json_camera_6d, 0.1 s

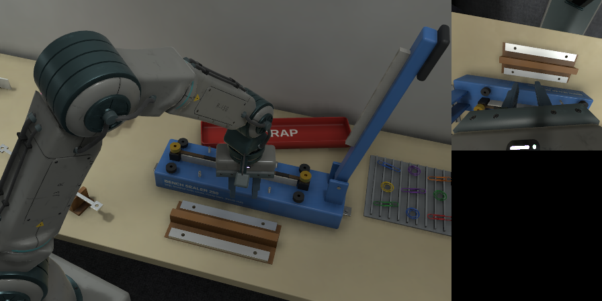R 37 84 1040, -1 67 75, -100 -3 1, 34. Base. Camera 951, 2 -66 -75
{"arm": {"position": [0.037, 0.084, 1.040], "rotation": [-0.028, 0.746, -0.666, -1.000, -0.026, 0.013], "gripper": 0.034}, "base": [0.000, 0.000, 0.000]}

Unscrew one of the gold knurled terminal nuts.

{"arm": {"position": [0.051, 0.078, 1.044], "rotation": [-0.487, 0.647, -0.586, -0.873, -0.367, 0.321], "gripper": 0.034}, "base": [0.000, 0.000, 0.000]}
